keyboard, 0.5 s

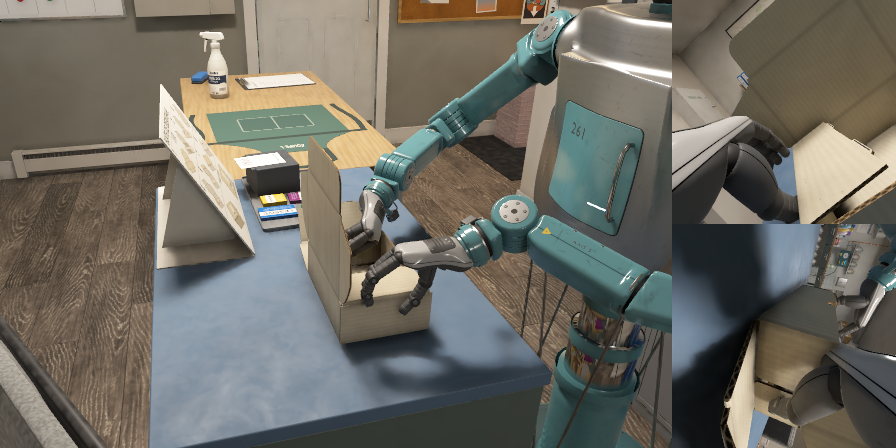R -6 543 953, -82 51 -24, 25 -4 -97, 0, tips 14 38 124, 22 50 125, 4 51 125. L 78 498 730, -50 87 -6, 83 49 27, 55, tips 13 -12 125, 21 -82 125, 4 -82 126. Base. Camera 1430, 0 45 89, 100 0 0

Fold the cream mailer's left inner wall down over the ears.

L> w4 k1 e13 j1 thumb 1 0 0
